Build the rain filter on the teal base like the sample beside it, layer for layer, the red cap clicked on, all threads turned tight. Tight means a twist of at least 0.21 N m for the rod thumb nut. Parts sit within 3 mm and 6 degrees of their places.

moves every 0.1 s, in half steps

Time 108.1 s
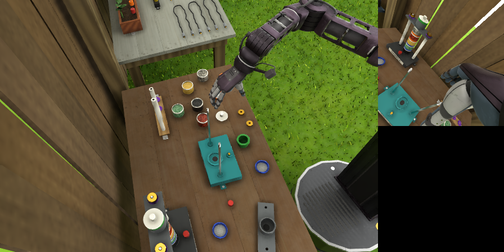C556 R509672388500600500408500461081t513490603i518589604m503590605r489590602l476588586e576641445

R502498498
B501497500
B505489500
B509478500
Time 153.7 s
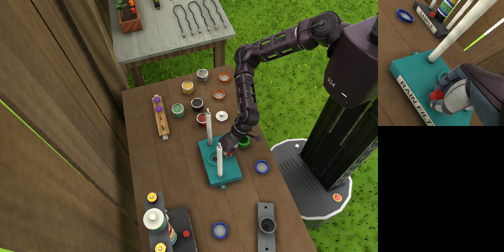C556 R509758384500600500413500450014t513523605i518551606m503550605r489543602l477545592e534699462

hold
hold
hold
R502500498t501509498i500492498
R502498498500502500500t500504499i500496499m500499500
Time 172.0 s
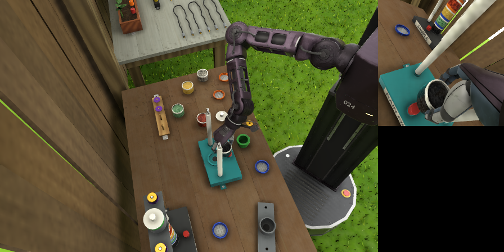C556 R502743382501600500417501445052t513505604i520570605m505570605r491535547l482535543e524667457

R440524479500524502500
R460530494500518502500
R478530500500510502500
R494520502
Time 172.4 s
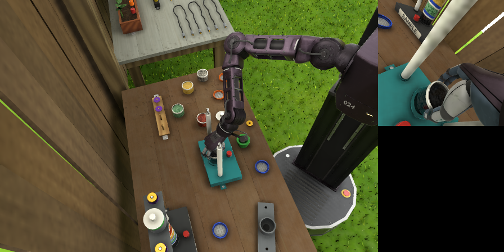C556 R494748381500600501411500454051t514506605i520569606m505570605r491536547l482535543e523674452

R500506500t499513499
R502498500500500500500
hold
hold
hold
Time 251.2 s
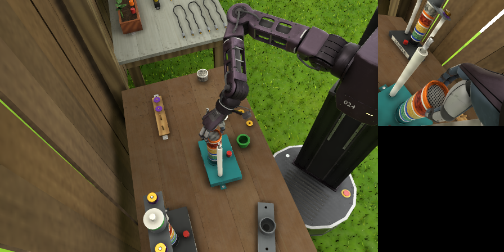C556 R495714381500600497411499454052t513508604i520572606m505572605r492536547l482535543e524650458

Rt499509500i500496500m500495500
R500500500500502500500t500503500i500499500m500498500
R500500498t500499500i500501500m500501500
Rt501497500i500503500m500503500
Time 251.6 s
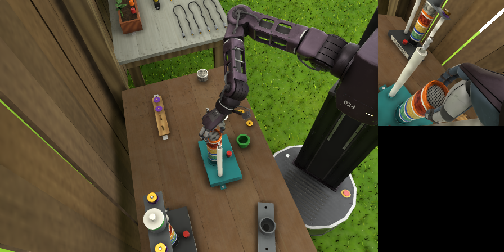C556 R495714381500600497411499455055t512506604i520573606m505573605r492536547l482535543e524652458

R502496498t500495500i500505500m500505500
R502482498t500489500i500510500m500509500r500500501l500500502
R500462502t500492500i500506500m500506500r500499505l500499503
R490444516500504500500r500500504l501497504
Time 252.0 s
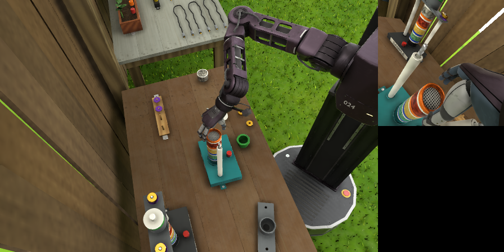C556 R494708382500600497411499455072t513497605i520582606m505581605r492535550l482534545e525654460

R482434534500510500500r500499502l500499504e526560532
R476446556502514500500r500498503e532564532
R475468578502518500500r500498503l500500502e542564536
R481496594502520500500r500500504e556564544
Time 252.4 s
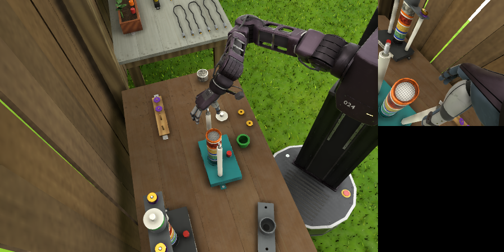C556 R489699395500600497406499465072t513497605i520581606m505581605r492533554l482533549e532667467

R489520604502520500500l501500502e570556549
R495536606502520500500e578538553
R501546604502518500500l500500501e580528547
R503552602504516502500e582532539
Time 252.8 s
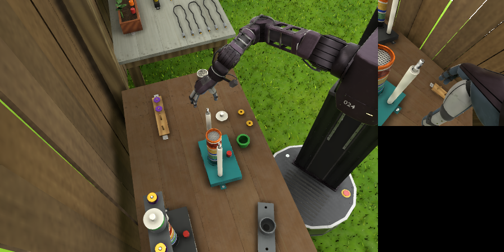C556 R488705415500600497403500476072t513497605i520581606m505581605r492534556l482533550e548677477

R503556600504516502500e582536531
R503556598502518500500e578544519
R503556596502516500500
R501556596502516500500
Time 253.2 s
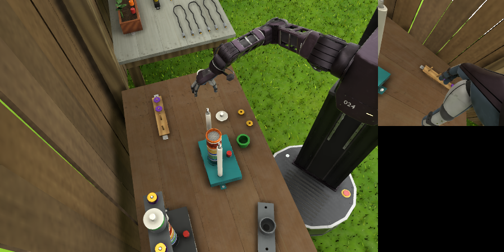C556 R489719439500600498401499489072t513497605i520581606m505581605r492534556l482533550e565685482

R499554598502516500500e556534500
R497554600502518500500e548542492
R495552598502518500500e536536490
R493548598502516500500e524536484
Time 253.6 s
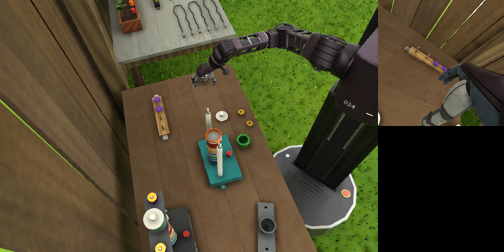C556 R488730461500600499400500502072t513497605i520581606m505581605r492534556l482533550e575692481

R491548600502516500500e514530484
R491548600502518500500
R493546600502518500500
R493546602502518500500
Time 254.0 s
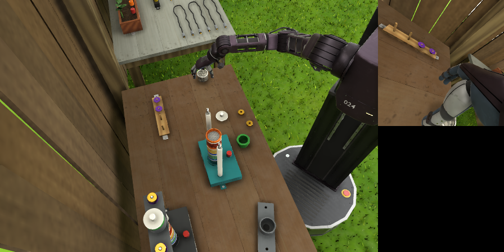C556 R486741483500600499401500514072t513497605i520581606m505581605r492534556l482533550e577696479

R493548600502518500500
R493548596502516500500
R495548586502514502500
R495542562502510502500
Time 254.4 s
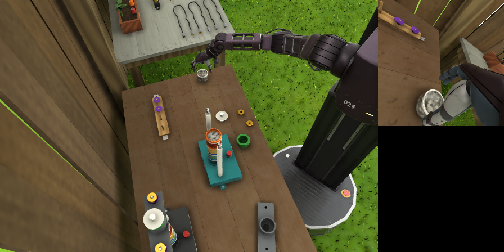C556 R485752503500600499403500525072t513497605i520581606m505581605r492534556l482533550e572697477

R496532536502506500500
R498516514502504500500
hold
hold
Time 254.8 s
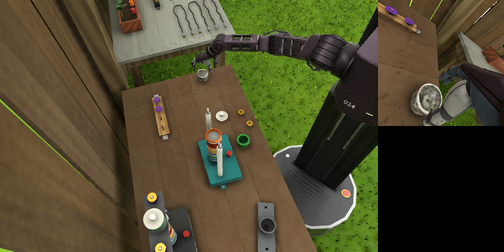C556 R485755506500600500404500527072t513497605i520581606m505581605r492534556l482533550e568697476

hold
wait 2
R498496496
hold
R498498496
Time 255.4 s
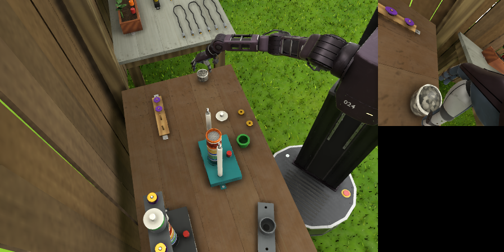C556 R485755506500600500404500527072t513497605i520581606m505581605r492534556l482533550e568697476

hold
hold
R500518496
R500538496
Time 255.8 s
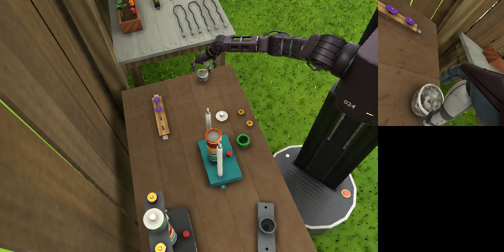C556 R485758506500600500404500527072t513497605i520581606m505581605r492534556l482533550e568698476

R500536496
R500522496
R500512498
R502506498
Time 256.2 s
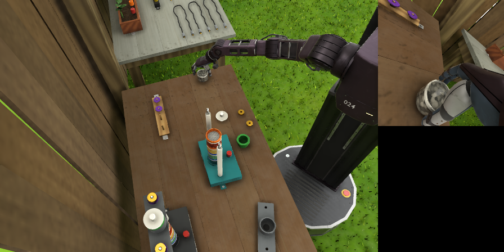C556 R484762506500600500404500527072t513497605i520581606m505581605r492534556l482533550e565700473

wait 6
R502498498
hold
hold
hold
Rt500505500i500496500m500495500
hold
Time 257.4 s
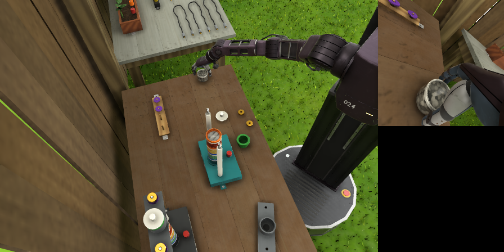C556 R485762506500600500404500527070t513498605i520580606m505580605r492534556l482533550e565700473

Rm500495500
Rt500504500i500497500m500495500
Rt500504500i500496500m500495500
Rt500504500m500495500
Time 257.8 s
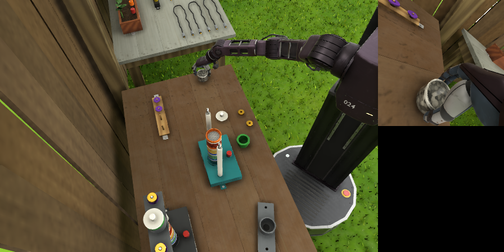C556 R485762506500600500404500527058t513503605i520575606m505574605r492534556l482533550e565700473

Rt500504500i500496500m500495500
Rt500501500i500496500m500495500
Rt500499500i500496500m500500499
Ri500496500m500501500
Ri500501500m500499500
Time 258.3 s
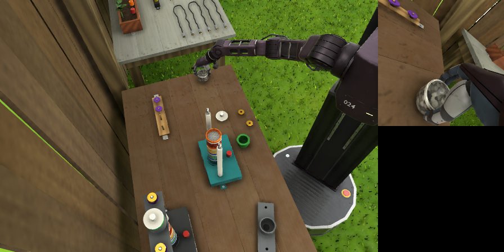C556 R485762506500600500404500527055t513503605i520571606m505571605r492534556l482533550e565700473

Rt500506500i500499500m500496500r500500499l500500499
Rt500511500i499497500m500494499r500500497l500500498
Rt500514500i499494500m500494499l501500498
R500490494m500494499l501500498
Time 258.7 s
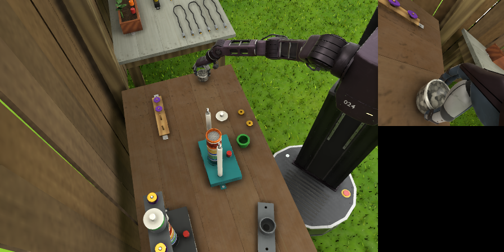C556 R485762506500600500404500527052t513505605i520571606m505570605r492534553l482533548e565700473

R500474492m500493499r500500498l501501498
R498456476r500500498
R494444452i500494499r499500498l500500498
R489440426r499500498l500500498
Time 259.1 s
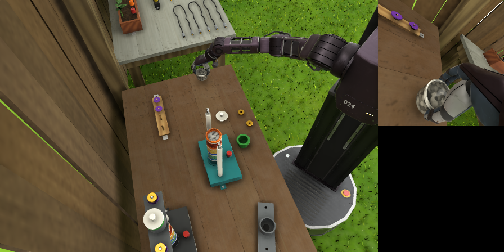C556 R484755501500600500404500527052t513505605i520570606m505570605r492534551l483534546e569698476

R487444410500502500500
R485446402r500500498l500500498
R487448400
R487448398
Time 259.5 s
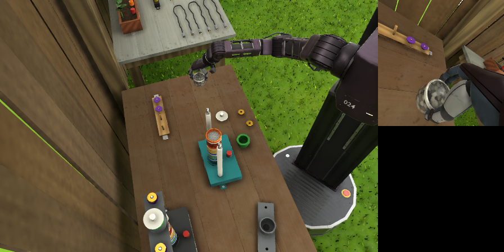C556 R481743481500600500404500528052t513505605i520570605m505570605r492534549l482534544e571700475

R487450398r500501498l500501499
R487450398500496500500e468494494
R487448400500494500500e460468510
R489446400498492500500e452440522
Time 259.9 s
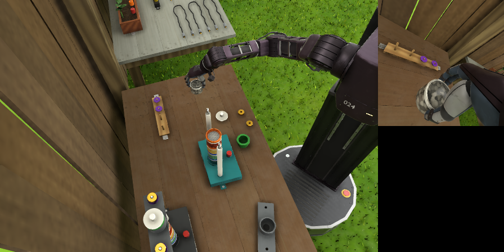C556 R478731458500600501403499526052t513505605i520570605m505570605r492535547l482534543e565697475

R491446402498490500500e444428520
R491446400500488500500e438426511
R489446400500486498500e434434499
R487446400498484498500e434448485
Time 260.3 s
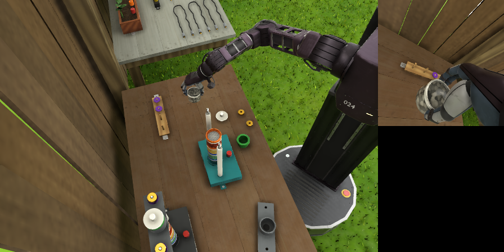C556 R476720437500600501401500517052t513505605i520570605m505570605r492535547l482534543e553683477

R485444402498480500500e436456477
R483444402500478500500
R483446402500478500500
R485448402500476500500
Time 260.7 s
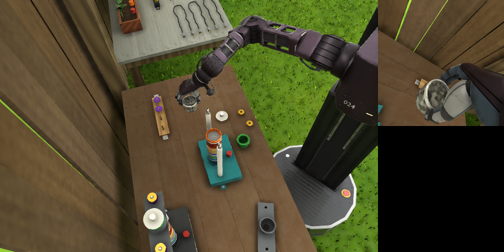C556 R472710419500600501400500504052t513505605i520570605m505570605r492535547l482534543e538672471

R489448400498472500500
R501450402498470500500
R515454402498468500500
R537464408500468500500
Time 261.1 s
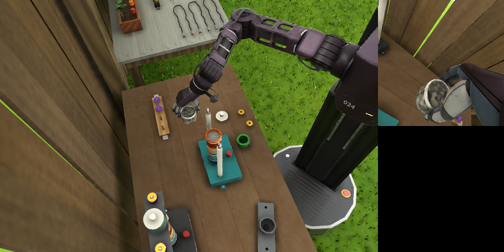C556 R472700399500600500402500483052t513505605i520570605m505570605r492535547l482534543e527658463

R561474417500466500500
R579488433498468500500
R588500447498472500500
R578514463500478500500t501513499i499495500r500501500l500501499
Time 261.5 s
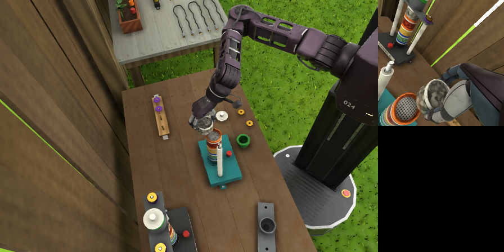C556 R487697384500600500408500461052t513505605i520570605m505570605r492535547l482534543e525652459

R554522478500486500500
R528520490498492498500
R512510496
hold
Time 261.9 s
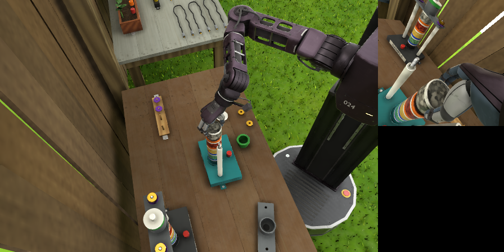C556 R494701381500600500411500454052t513506605i520571605m505570605r492536547l481535542e525653459

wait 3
R502498500
hold
R502500500
hold
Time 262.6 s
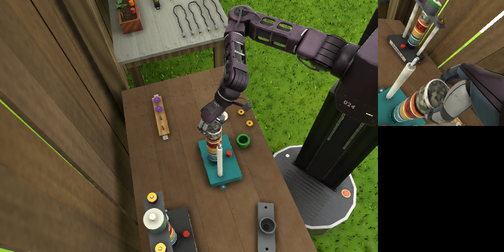C556 R494701381500600500411500454052t513506605i520571605m505570605r492536547l481535542e525653459

hold
hold
R500508500
R500516502
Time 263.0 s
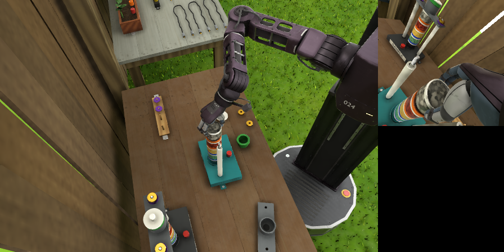C556 R494702381500600500411500454052t513506605i520571605m505570605r492536547l481535542e525653459

R502518500
R502516498
R502512498
hold
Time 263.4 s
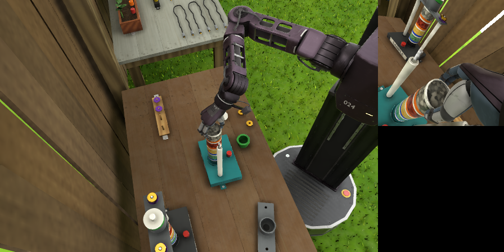C556 R494706381500600500411500454052t513506605i520571605m505570605r492536547l481535542e525653459

Rt499512500i500494500r500501499
R502500498
hold
hold
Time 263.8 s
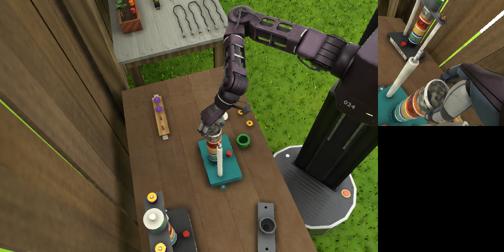C556 R494706381500600500411500454052t512505605i520570605m505570605r492536547l481535542e525653459

Rt500509500i500496500m500495499
R502500500500502502500t500503500i500499500m500498500
Rt500499500i500501500m500501500
R502496498t500497500i500503500m500503500
R500484498t500495500i500505500m500505500
